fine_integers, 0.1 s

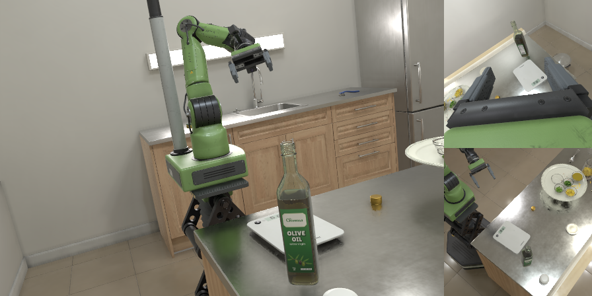R 115 -256 414, -27 -87 -42, -91 37 -17, 94. Camera -332 -1328 460, 28 94 -22, 94 -31 -16
11488,-25579,41413,10894,-18324,9075,9400

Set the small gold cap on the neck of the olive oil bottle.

13903,-28724,39301,12245,-19487,9780,9400
